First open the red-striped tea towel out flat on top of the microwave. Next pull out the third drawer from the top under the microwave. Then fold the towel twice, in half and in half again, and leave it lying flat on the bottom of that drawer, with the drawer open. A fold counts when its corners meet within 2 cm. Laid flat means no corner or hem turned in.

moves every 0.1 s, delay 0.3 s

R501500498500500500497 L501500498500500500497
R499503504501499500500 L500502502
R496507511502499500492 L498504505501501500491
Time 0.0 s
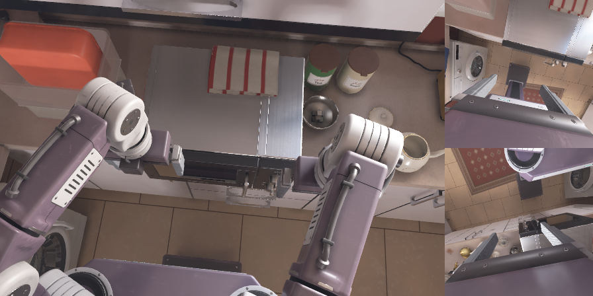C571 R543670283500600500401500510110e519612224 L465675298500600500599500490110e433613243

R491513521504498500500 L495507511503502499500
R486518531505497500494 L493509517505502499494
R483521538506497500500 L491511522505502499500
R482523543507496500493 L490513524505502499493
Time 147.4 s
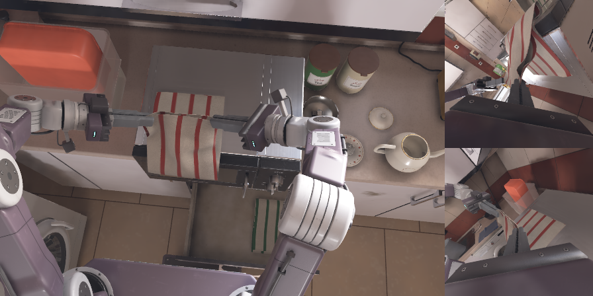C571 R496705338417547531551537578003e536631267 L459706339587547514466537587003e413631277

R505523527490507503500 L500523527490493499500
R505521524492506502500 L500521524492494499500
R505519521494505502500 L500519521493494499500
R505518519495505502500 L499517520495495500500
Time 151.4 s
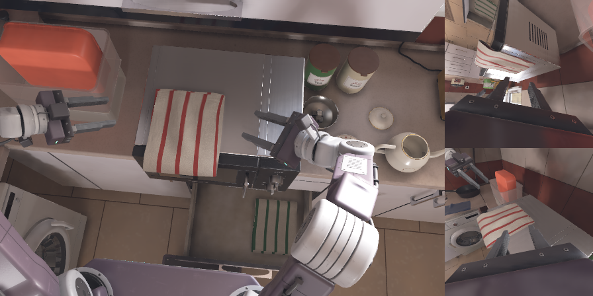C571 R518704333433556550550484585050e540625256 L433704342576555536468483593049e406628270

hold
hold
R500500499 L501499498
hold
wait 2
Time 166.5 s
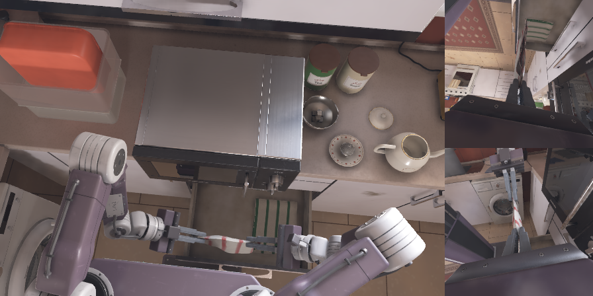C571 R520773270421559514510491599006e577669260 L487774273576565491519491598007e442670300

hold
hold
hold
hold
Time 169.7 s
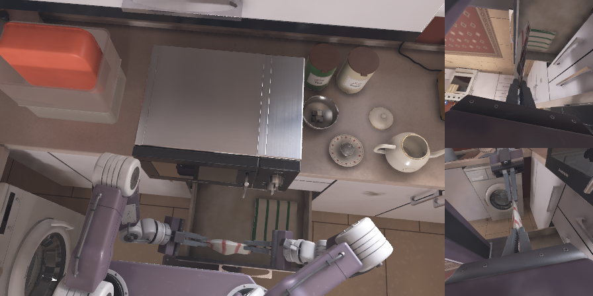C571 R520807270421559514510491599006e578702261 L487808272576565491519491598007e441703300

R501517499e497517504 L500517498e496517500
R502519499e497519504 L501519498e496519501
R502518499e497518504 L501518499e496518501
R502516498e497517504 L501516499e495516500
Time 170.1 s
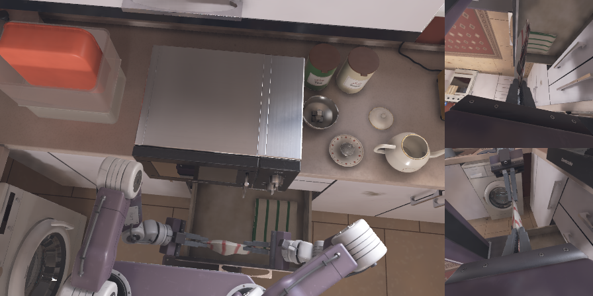C571 R520813270420559514510491599006e578710261 L487814272576565491519491598007e441711300

R501519498e497519504 L500519499e496519501
R501519499e497520504 L500519498e496519501
R501519499e497519504 L500519498e496519501
R502517499e497518503 L501517498e496517500
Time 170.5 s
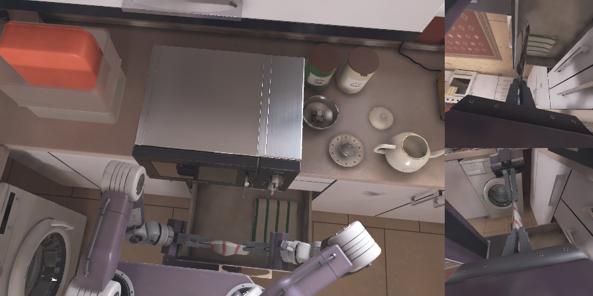C571 R520822270421559514510491599006e577717261 L487823273576565491519491598007e441718300

R502519499e497520503 L501519498e496519501
R501520499e497521504 L500520499e496520501
R501520499e498520504 L500520499e495520501
R502519499e498519504 L500519499e496519501
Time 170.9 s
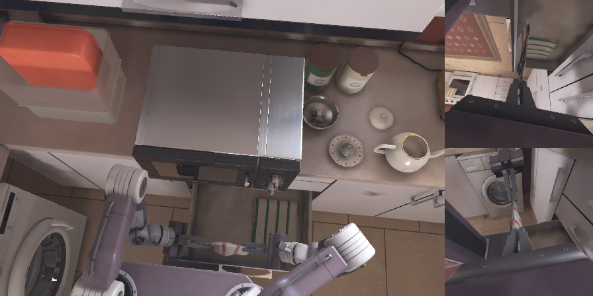C571 R520830270421559514510491599006e577725261 L487831272576565491519491598007e441726300

R502516499e497516503 L501515498e497515500
R501519499e497519503 L501518498e497518500
R501521498e497522503 L500521499e496521501
R501521499e498522503 L500521499e495522501
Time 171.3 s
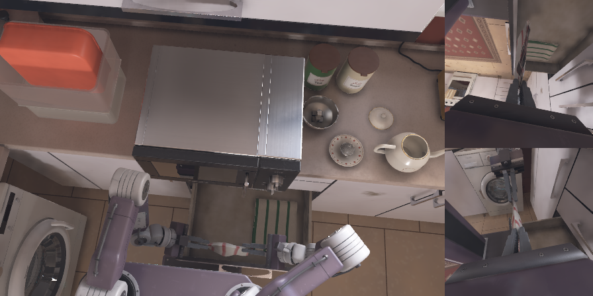C571 R520838270420559514510491599006e577734261 L487839272576565491519492598007e441735301

R502520499e498521503 L501520499e496520501
R502520499e498520504 L501520499e496520500
R501519499e497519503 L500519499e496519501
R501519499e497519504 L500519498e496519501
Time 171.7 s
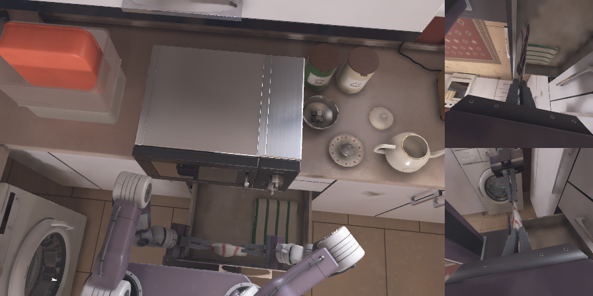C571 R520847270421559514510491599006e577742261 L487848272576565491519492598007e441743300

R501518499e498518503 L500517498e496517500
R502520499e498520503 L501519499e497519500
R502521499e498521503 L501521499e496521501
R501520499e498520503 L500520499e496521501
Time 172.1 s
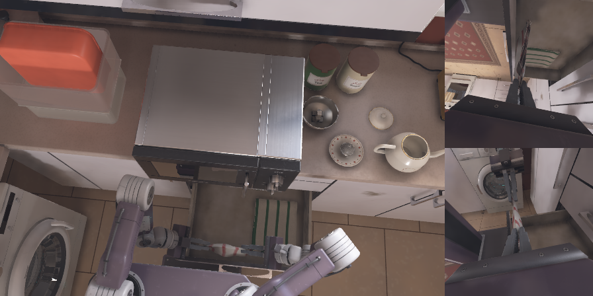C571 R520855270421559514510491599006e577751261 L487856272576565491519492598007e441752300

R501518499e498518503 L500518499e496518501
R501515499e497516503 L500515499e496516500
R501512499e497513502 L500512499e496512499
R501509499e497510502 L500509499e496509499
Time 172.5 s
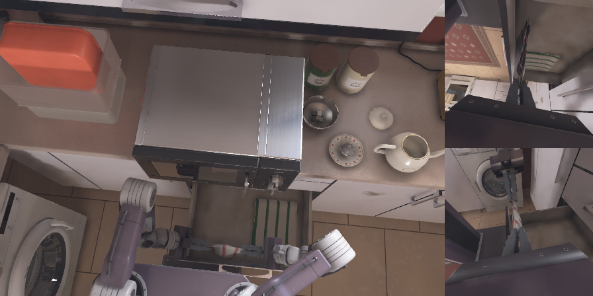C571 R520864270421559514510491599006e577759261 L487864272576565491519491598007e441760300

R501506499 L500505498
L501502498
hold
hold
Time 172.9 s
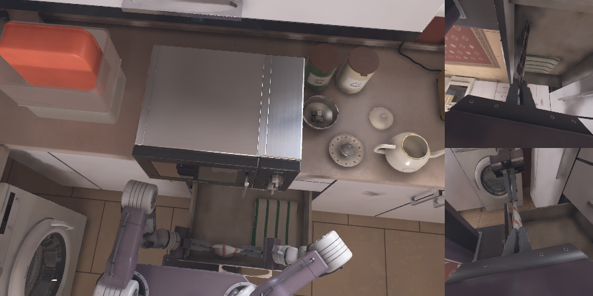C571 R520868270421559514510491599006e577765261 L487869273576565491519491598007e441765300

hold
L500500499
hold
hold
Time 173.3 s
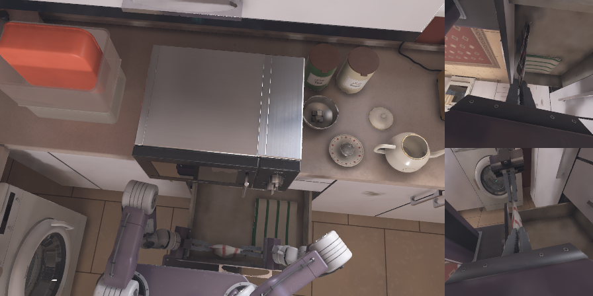C571 R520869270421559514510491599006e577765261 L487870272576565491519491598007e441766300

hold
R502503500498501501500 L501503500499497500500
R502505501495502502500 L501505502497494500500
R502508502493503502500 L502507503494492500500
R502511504493504501500 L502508505493490501500
R502512509494505501500 L502511510495491502500
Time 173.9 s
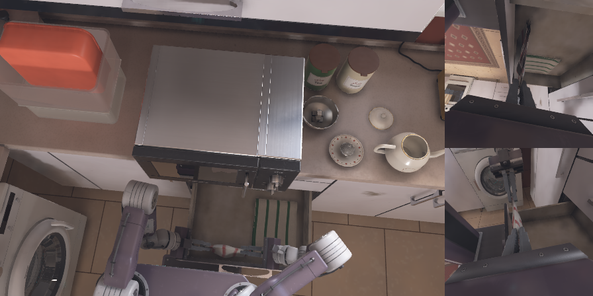C571 R520870270420559513511493599006e577766261 L487870273576565492516493598007e441767300

R502513514496504500500 L502512515497493502500
R502514518499502500500 L503513519499495502500
R503515520501502500500 L503514520501497501500
R504516521502502499500 L503516521503498501500
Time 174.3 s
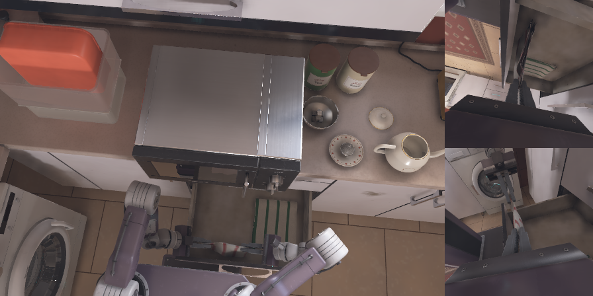C571 R520874273420558512517503598006e576770263 L488874276576565496504502600007e442770301

R503518521503501499500 L502518521504499502500
R503520521505500499500 L502519522505499502500
R503521521505500498500 L502521521505499502500
R503522521505500497500 L502521521505500502500
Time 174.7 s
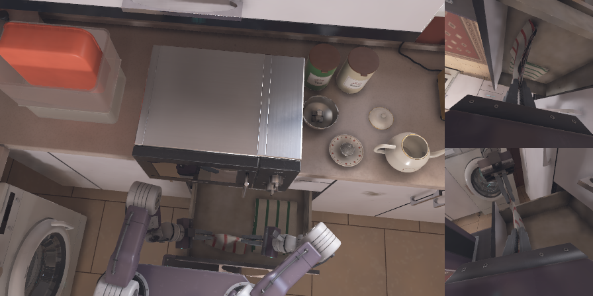C571 R521881282420559514519502598006e573777268 L489881285575566500500500600007e443773301

R503521520505500497500 L502521520505500503500
R503518517505501498500 L502518517505500503500
R502514513504501498500 L502513513504499502500
R502508507 L501507507
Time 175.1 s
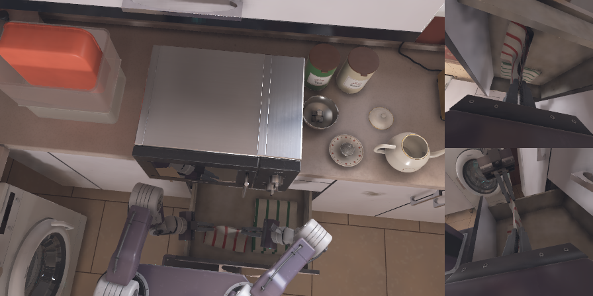C571 R522890292422559517518495598006e570785272 L490890295573568504500494600007e443780301

hold
R501500500 L500500499501500500500
hold
hold
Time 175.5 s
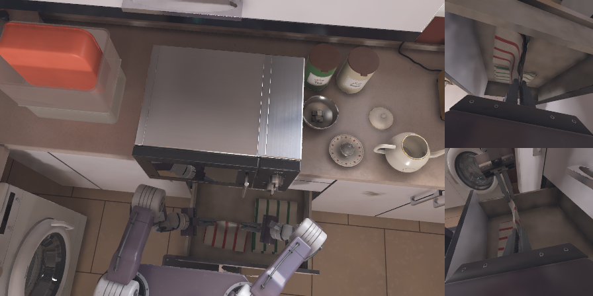C571 R523895296423560520518490598006e568791273 L490895300572569507500489599007e444784301

hold
hold
hold
R500500499
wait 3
R501507507502500499500 L501506507501499503500
R502514514503500497500 L502514515503498507500
R503519519503500495500 L502518519504498509500
R503520521504500494500 L502519521505498510500
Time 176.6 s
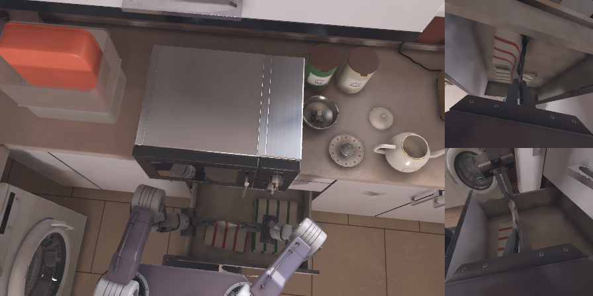C571 R523895296423560520518490598006e568791273 L490895300572569508500489599007e444784301

R503521521504500494500 L502520522505498510500
R503521521504500494500 L502521521504498510500
R503520521505500494500 L503519520504497510500
R503519520505500494500 L502518519505497509500
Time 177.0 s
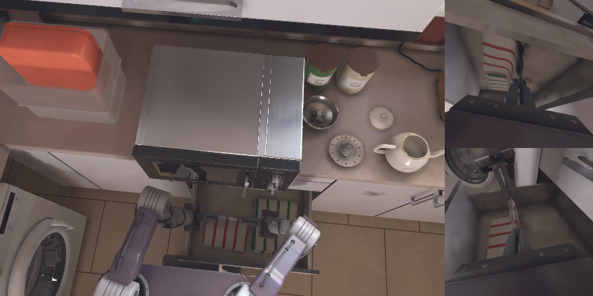C571 R523902304426564522517485597006e564797275 L491902307563576512500484599007e449786299

R503518518504501494500 L502517518505498508500
R503517517503501494500 L501517517504498508500
R503517515503500494500 L501516515504498508500
R503516514504500494500 L501516514504498507500
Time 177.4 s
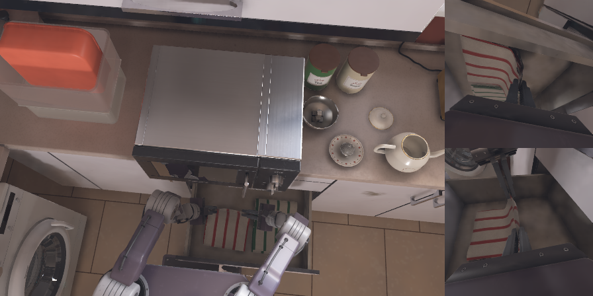C571 R524911313431568526514478597006e558804277 L492911317552583519499479598007e454790297

R503515514504501494500 L501515514504498506500
R503515514503501494500 L501514513504498506500
R503514513503500494500 L500514512504498506500
R503512511503500495500 L500512510503498506500
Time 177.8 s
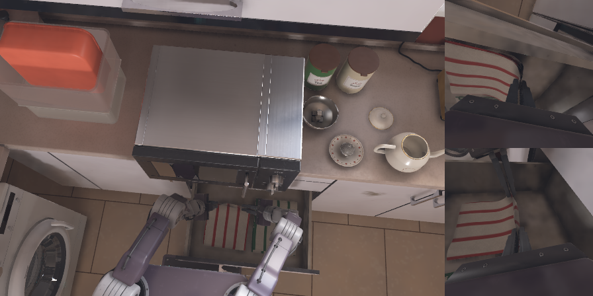C571 R525917319436572528513474596006e553811277 L493917323544587523500474597007e458796294

R503507506 L500507506
R502502501501501498500 L499502502502499502500
hold
hold
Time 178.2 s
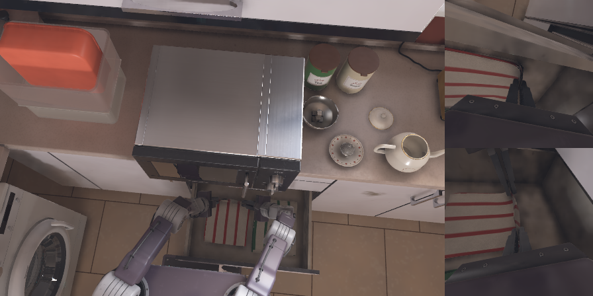C571 R525923326442575531510469595006e549818275 L494923329537588528499470595007e459803291

hold
R501492492498501502500 L498492492498501498500
R501483484496501504500 L497484484496501495500
R500477479494502507500 L496478479495502493500
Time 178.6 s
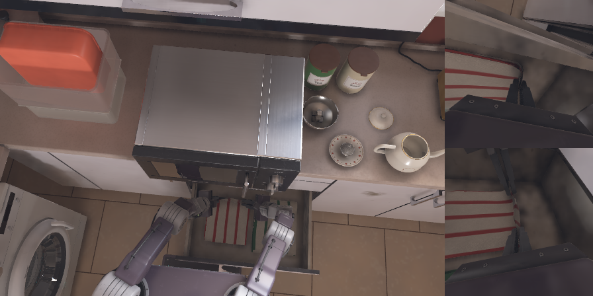C571 R525925327444576532510468594006e548818275 L494925330535589530499468595007e460804290

R499474477494502509500 L496475476495502491500
R499473476493503510500 L497474475493500490500
R499474476491504510500 L497475476492498488500
R499477479490506510500 L497478479490496487500
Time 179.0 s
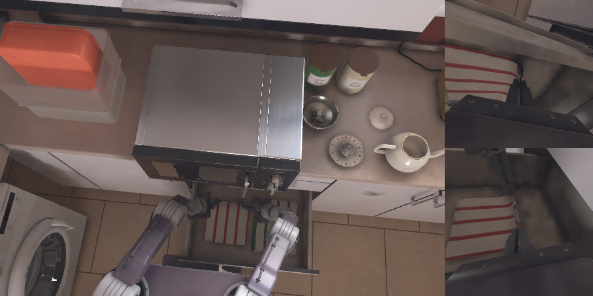C571 R525919322440574530514473595006e552811277 L493919326541587526499472596007e458797293

R499480482489508509500 L498480482489493486500
R500482483488508509500 L499482483488492487500
R499482484488508509500 L499482483488492487500
R499482484488508509500 L499482483488492487500
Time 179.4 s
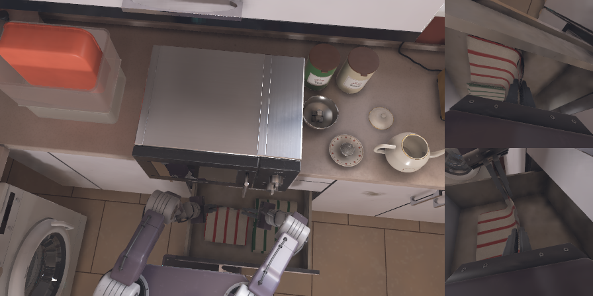C571 R524910314432569526522485596006e559803277 L492910318553583519494481598007e453790297

R499482484488509508500 L498482484487492487500
R500485487487509508500 L499485486486491488500
R500489489486509508500 L499488489486490490500
R501492493486510507500 L500492493485489492500
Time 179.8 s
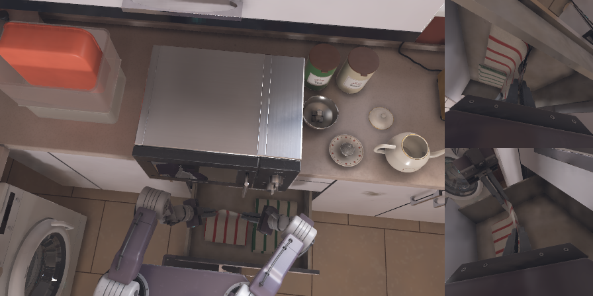C571 R523902307426563524536506593006e563798276 L491902310567573512480502598007e446788300

R501495496486511506500 L500495496485489494500
R501497497485511506500 L499496497485489495500
R501497498485511506500 L499496498485488496500
R502497498485511506500 L499497498484488496500
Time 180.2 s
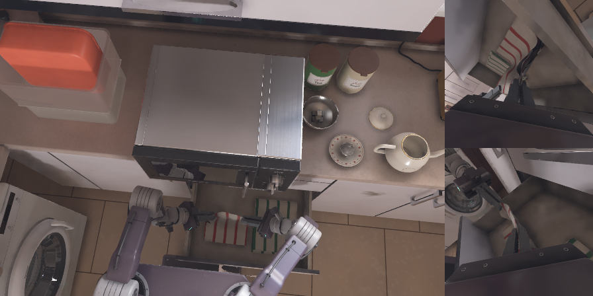C571 R523897303423560522545525586006e565795275 L491898307575566509470522593007e440789301

R503498498485511505500 L499497498484488496500
R503498498485511505500 L499497498484488496500
R502497498485511505500 L499497498484488496500
R502497498485511506500 L499497499484488496500
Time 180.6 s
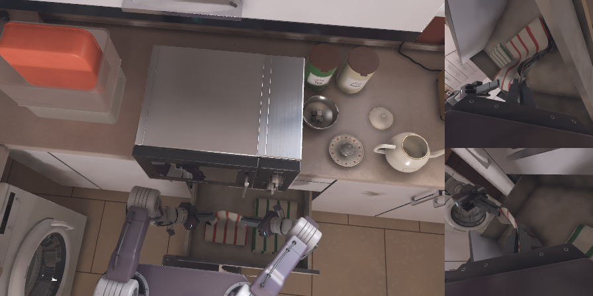C571 R522896303421558522554547570006e565796274 L491896306578562507458543580007e438790301

R503497498485511506500 L498497499484488496500
R503497498484511505500 L498497498484488497500
R502497499484511505500 L498497499484489497500
R503498501484511505500 L499497500484489498500
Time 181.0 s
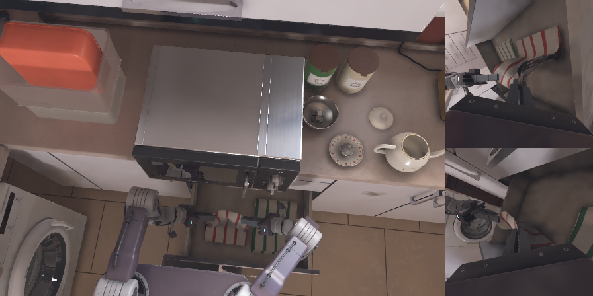C571 R522896303420556521558564550006e566796274 L492896306581559505450563560007e437792301

R503499502485511505500 L499498502484488498500
R503499503485512504500 L499498503483488498500
R503499503484512504500 L498499504483488498500
R504499504484511504500 L499499504484489499500
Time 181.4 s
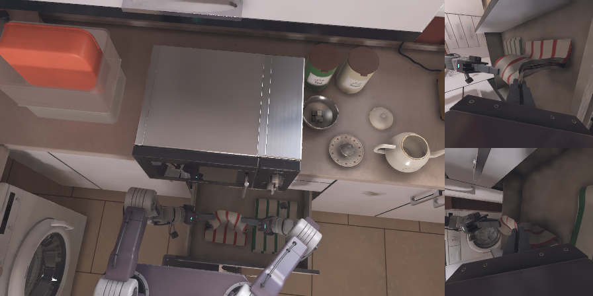C571 R522895303418554520557579521006e566797274 L492895306583556504446578533007e435793302

R504499504484511504500 L499499504484489499500
R503499504485510504500 L499499504485489499500
R503499503487509504500 L499499503486490499500
R503499502490507503500 L499498502489492500500
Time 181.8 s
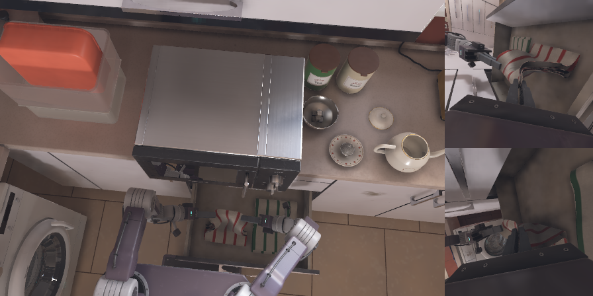C571 R522895304418553521554584497006e565798274 L492895307584554504446583508007e435794301

R503500501493506501500 L499498501493495500500
R503500500496503500500 L498499500496497500500
R503499499 L498499499
R503499499500501500500
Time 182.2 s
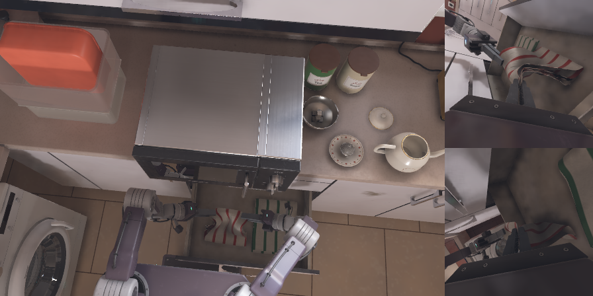C571 R522895306417552521546584472006e564800274 L492895309584554505448583482007e435794301

hold
hold
R503499503500502499500 L499499503500498501500
R504499506500503499500 L500499507500496501500
